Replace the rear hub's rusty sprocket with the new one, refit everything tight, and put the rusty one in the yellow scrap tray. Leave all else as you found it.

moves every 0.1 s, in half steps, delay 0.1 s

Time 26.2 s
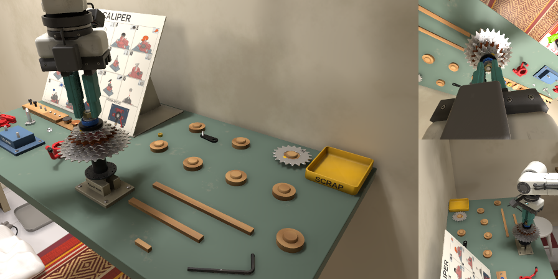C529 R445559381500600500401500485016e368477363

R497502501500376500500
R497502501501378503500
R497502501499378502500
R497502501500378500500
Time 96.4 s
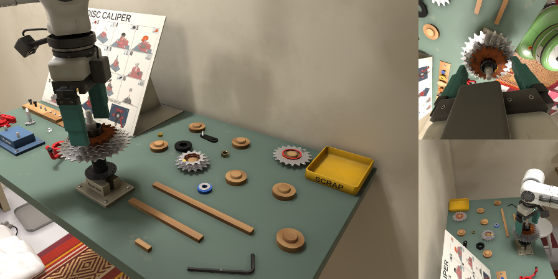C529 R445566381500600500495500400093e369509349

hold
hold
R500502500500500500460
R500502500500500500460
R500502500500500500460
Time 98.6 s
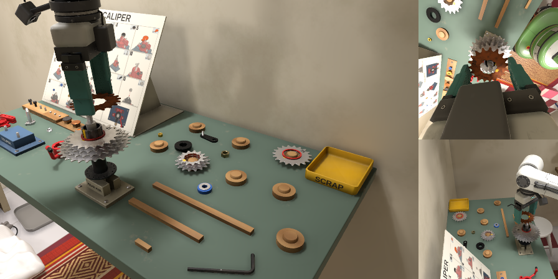C529 R451554382500600500495500400078e371504355

R600526509
R606532512500498500500
R606538512
R604544511500498500500
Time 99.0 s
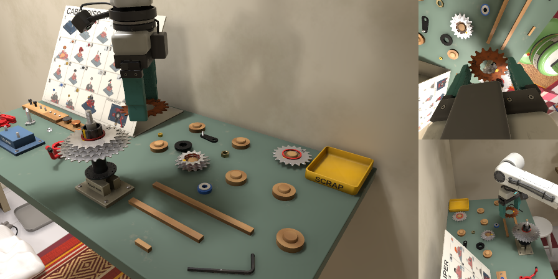C529 R472559384500600499496499400078e388508369

R599550511503498499500
R598556510503498499500
R591564510501498498500
R585572509501498498500
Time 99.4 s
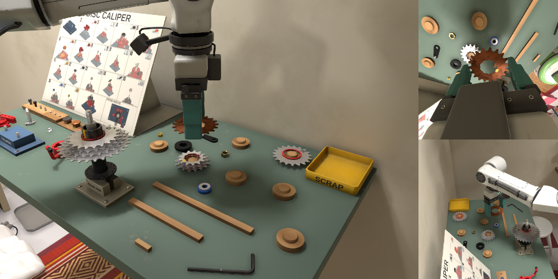C529 R490568386499600500497500400078e408514376

R575582507501498498500
R562588506e562526496
R541584506501498498500
R520572504
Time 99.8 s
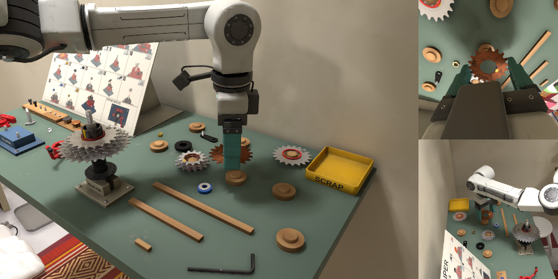C529 R507586387500600499498499400078e424520377

R506556502
R502540501502500501515
R499522502
hold
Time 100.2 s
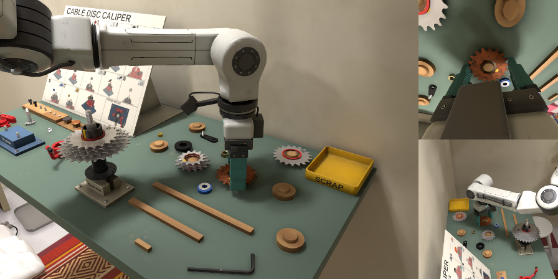C529 R509596388500600500499500400078e428524374

hold
hold
hold
hold
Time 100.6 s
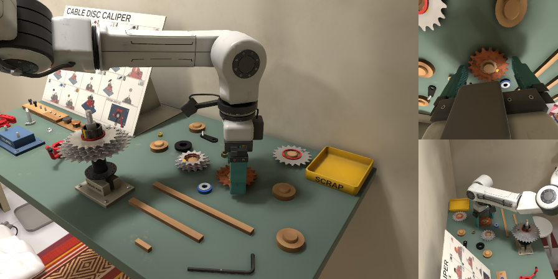C529 R509597388500600500499500400093e428525374

hold
R500488500
R502472501500500500497
R512456507
R526446515500502500500
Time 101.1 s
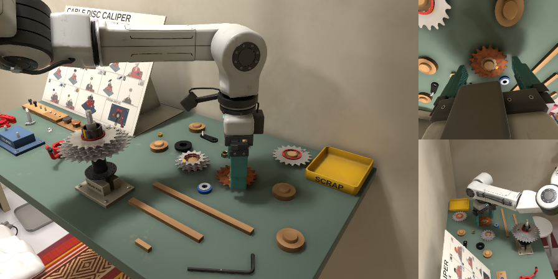C529 R509593388500600500499500400093e428524375

R548446526500504500500
R566456538500506500500e568458530
R580470546e584458526
R584482548500504500500e591462516
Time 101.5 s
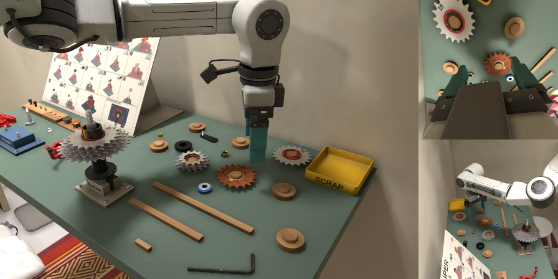C529 R520582395500600500496500400090e437517379

R581498545500506500500
R574510542501506498500
R556522532501506498500
R536530522
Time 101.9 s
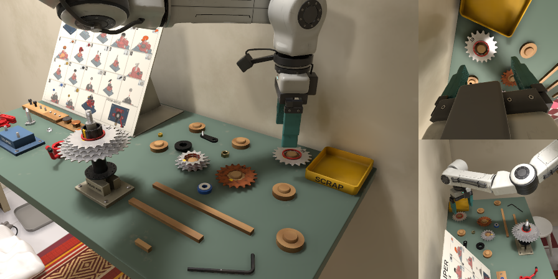C529 R536582403500600500493500400090e456511381

R517532511500504500500
R507526505
R501514503
hold
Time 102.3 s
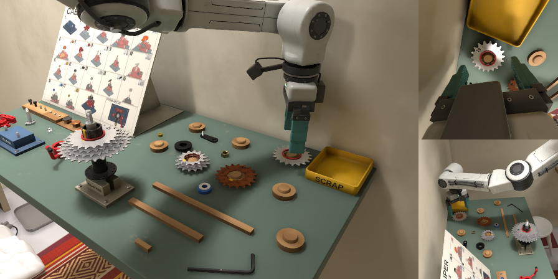C529 R540587406500600499490499400090e464511379

R500502500
hold
hold
R500528500
R500552500
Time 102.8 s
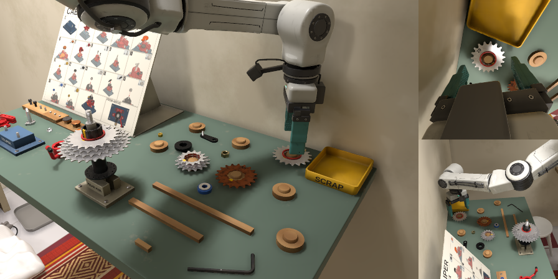C529 R540587406500600500490500400090e464511378

R498552499
R500532500
R500516500
hold
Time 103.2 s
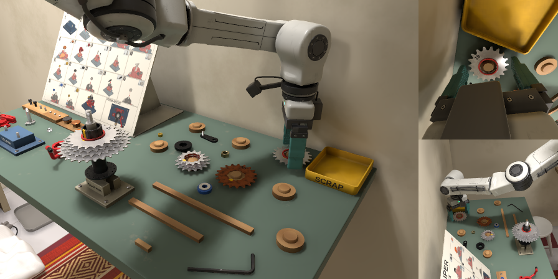C529 R540596406500600499490499400090e466514376

hold
R500502500500500500460
R500502500500500500460
R500502500500500500460
R500500500500500500460
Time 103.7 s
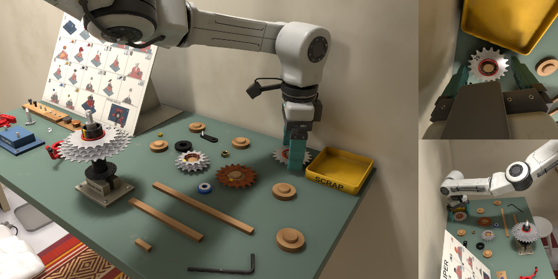C529 R540597406500600500490500400088e467515375

R500500500500500500460
R500502500501500498490
R500502500501500498490
R498502499500500500490
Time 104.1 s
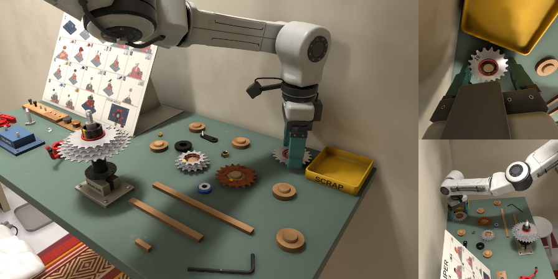C529 R540596406500600500490500400078e466515376

hold
hold
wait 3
R502488501
R500470500
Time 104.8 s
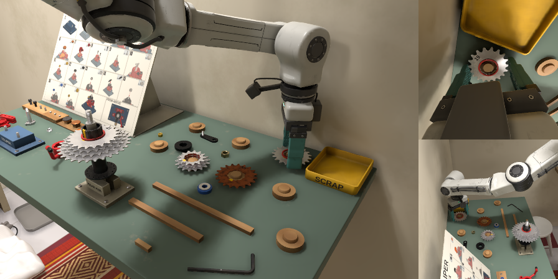C529 R540596406500600500490500400078e466515376

R490446498500498500500e467478523
R474430494500494500500
R449422487500490500500
R428424481499488502500
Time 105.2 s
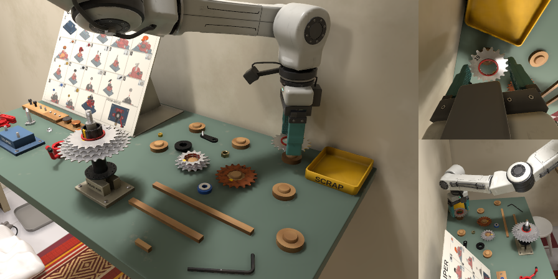C529 R538588405500600500491500400078e460512380

R412432476499488502500
R404442475499488502500e396496511
R399450473497486501500e393496503
R395456471497486501500e394498495
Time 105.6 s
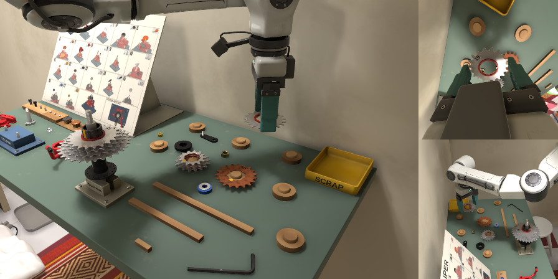C529 R521572401500600501501501400078e440511383

R393460471499486502500e395502487
R393464471499486502500e396502480
R392468472498486499500e397502472
R390472472498486499500e394484473
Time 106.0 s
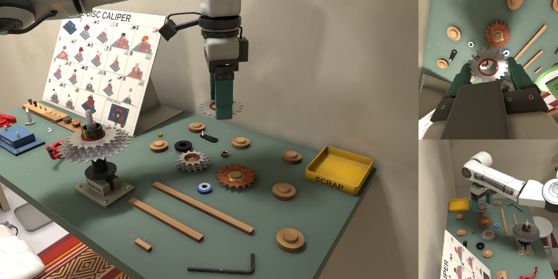C529 R502563396500600501509501400078e418511381

R389474471499486502500e392468472
R389476471499486502500e394470462
R389480471497486501500
R389484471497488501500e396472444
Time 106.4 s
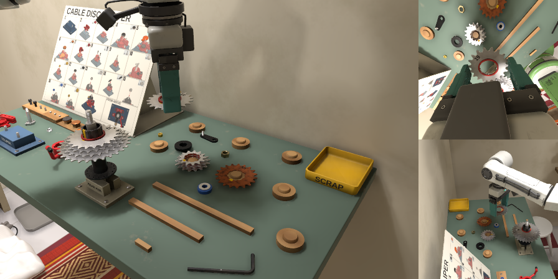C529 R479557390500600501519501402078e395507374

R390490472499488502500e396458442
R395496471500486500500e406466430
R414504477500488500500e426484432
R438516483500492500500
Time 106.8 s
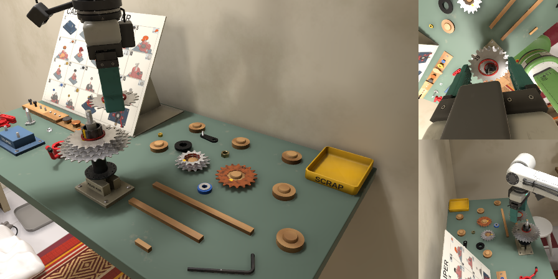C529 R454554384500600501529500404078e374502361

R467536491
R488548497
R500546500
R502534501
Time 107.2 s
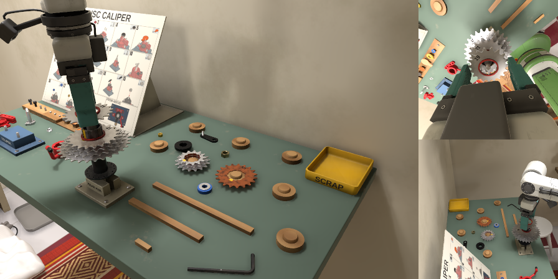C529 R445559381500600501533500406078e368504352

R500518500
hold
R500502500
hold
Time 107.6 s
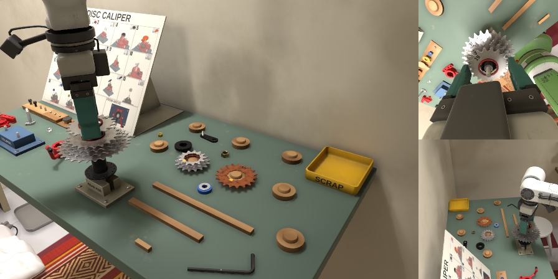C529 R445564381500600501533500406078e368506351

hold
R500502500
R500504500
hold
R500504500
R500504500
R500506500
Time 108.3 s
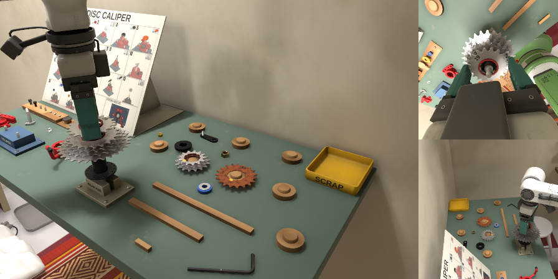C529 R445565382500600501533500406078e368506351

hold
R500504500
hold
hold
hold
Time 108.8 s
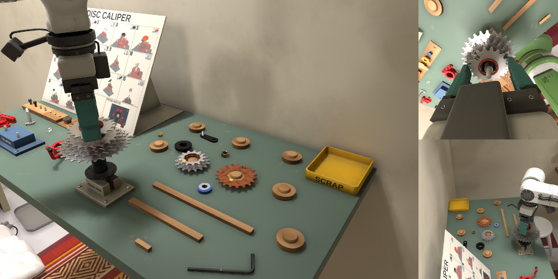C529 R445565381500600500533500406078e368506351

R500506500
R500510500
R500512500
R500512500
R500512500
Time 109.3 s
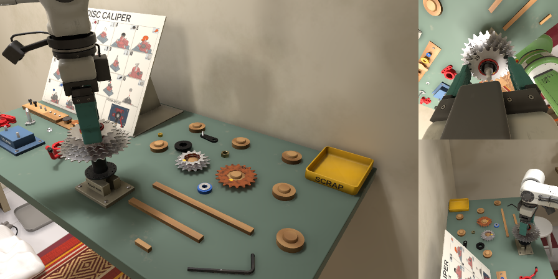C529 R445567381500600500533500406078e368507350

R500510500
R500508500
R500506500500498500514
hold
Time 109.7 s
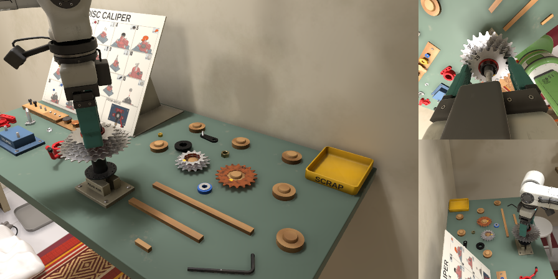C529 R445568381500600501533500406078e369508350

hold
hold
hold
hold
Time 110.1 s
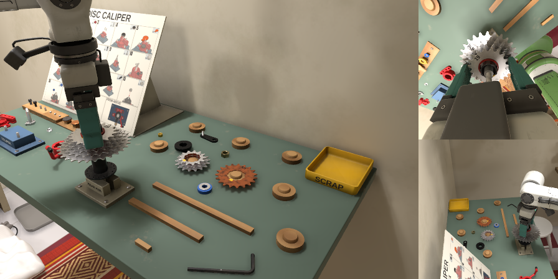C529 R445569381500600500534500406084e369508350

hold
hold
R500484500
R500464500
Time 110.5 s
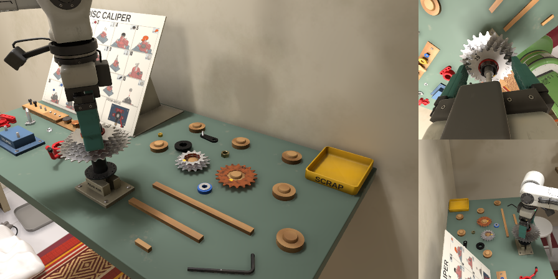C529 R445568381500600500534500406092e369508350

R500440500
R503430499500502500495
R511440505499506502500
R527460513497512501500
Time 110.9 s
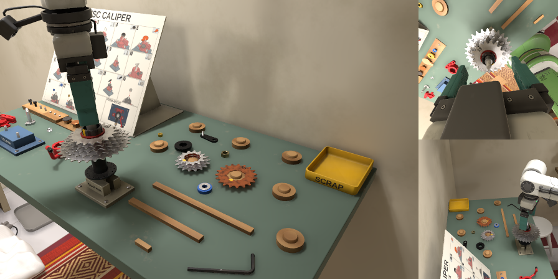C529 R446556382500600501533501406092e368503353

R550484525498520499500
R570504534500526500500
R583522539500528500500e573500569
R587536541500530500500e577502565
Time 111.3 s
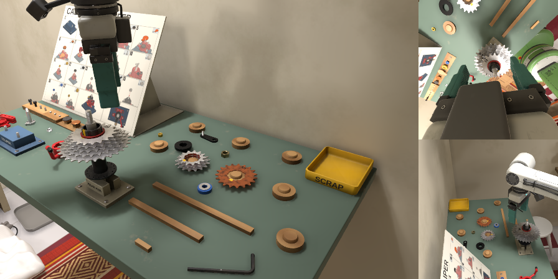C529 R457553387500600500518500402087e376500363

R585548540501530498500e577508554
R581558540503528499500
R573566537503528499500
R569574533501528498500
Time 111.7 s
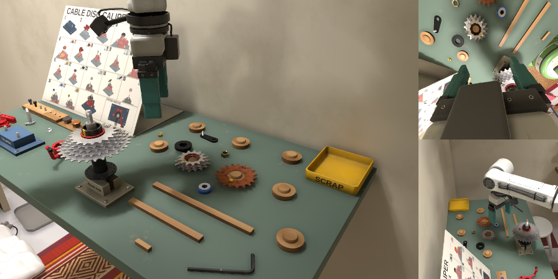C529 R474563396500600500497500400087e392502375

R556580526500530500500
R543582522502530501500
R527572513503528499500
R514558508501528498500
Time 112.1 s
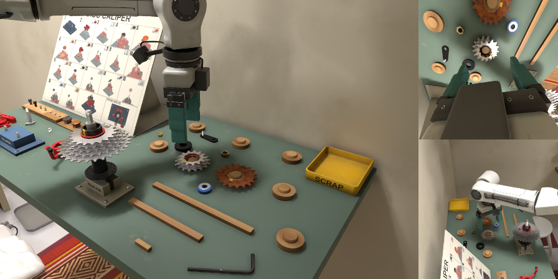C529 R485577400499600500479499402087e406508379

R506542502501524498500
R501528503500516500500
R500514500500508500500
R500506500
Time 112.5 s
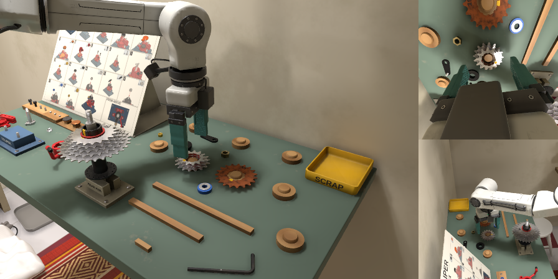C529 R487586401500600500462499407087e409511379

hold
hold
R498528499e503504499
R498554499
R501554498
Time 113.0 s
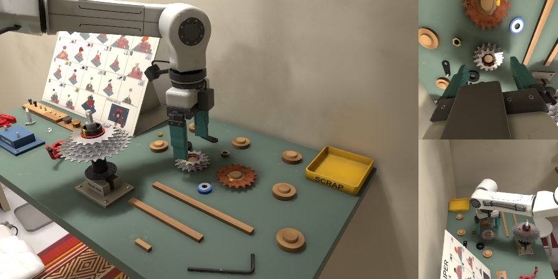C529 R487588401500600500462500408087e409511378

R501536498
R500518500
hold
R500502500
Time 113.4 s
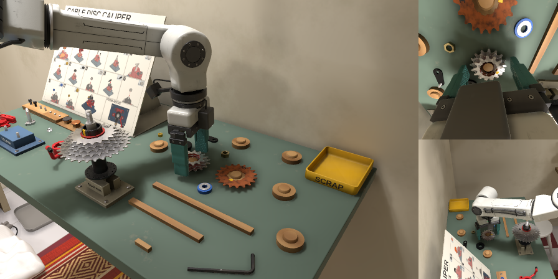C529 R487596401500600500462500408087e411515377

R500502500500502500460
R500502500500502500460
R500502500500500500460
R500502500500500500460
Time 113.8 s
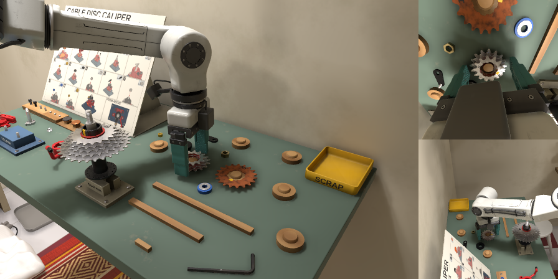C529 R487596401500600500461500408080e411515377

R500502500500500500460
R500502500500500500490
R500502500500500500490
R500502500500500500490
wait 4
R500488500
R498470499
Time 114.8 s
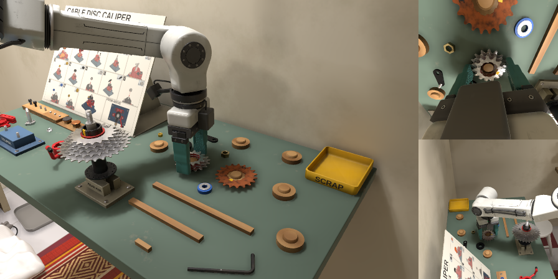C529 R487596401500600500461500408070e411515377

R496446498500496500500
R492430494500492500500
R479414489500488500500e462458508
R464408483500486500500e451454503
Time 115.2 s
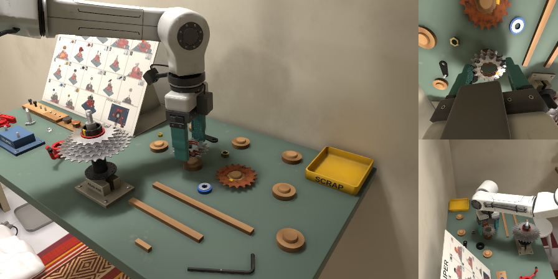C529 R486586401500600500463500407070e408511378

R451408477500486500500
R441416471500486500500
R431424467499484502500
R425434462497484501500
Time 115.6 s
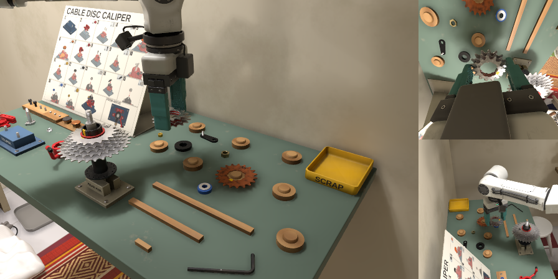C529 R476567396501600501473501404070e396502377

R417444459497484501500
R414454458498484499500e418474446
R414468458500484500500e419474440
R417484459500486500500
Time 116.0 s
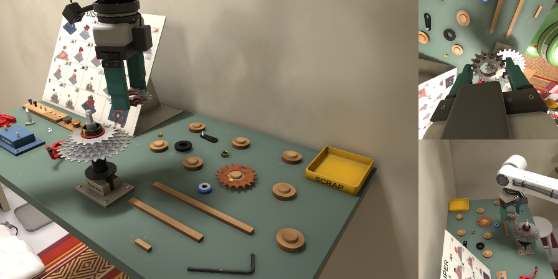C529 R460555388500600500484500401070e379497368

R435506469499488502500
R458526480497490501500
R480544490
R493552497500498500500
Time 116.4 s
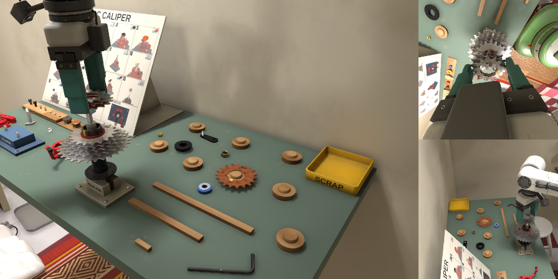C529 R446555382500600500493500400070e368496356

R500546500
R502534501
R500518500
hold
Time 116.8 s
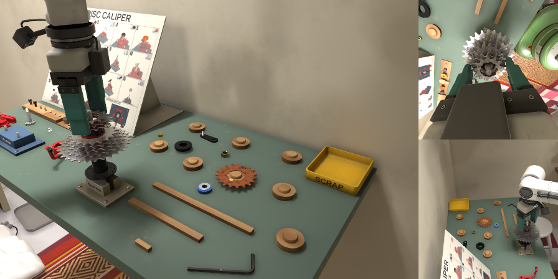C529 R445563382500600500494500400070e368501354

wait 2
R500502500
R500504500
R500506500500498500500
hold
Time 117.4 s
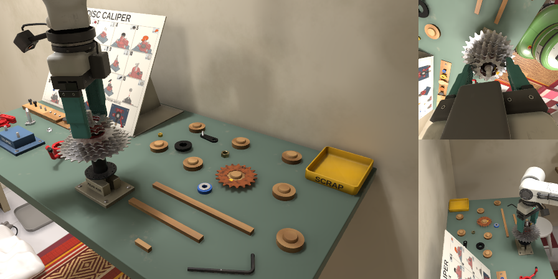C529 R445564381500600500494500400070e368501353

R500504500
hold
R501506498
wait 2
R500504500500502500500
R500500500
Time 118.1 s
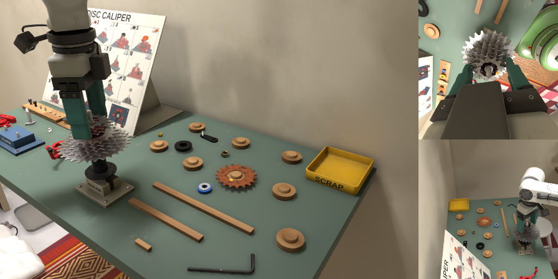C529 R445565381500600500495500400070e368501353

hold
R501502498
R501504498
R500504500
R500504500
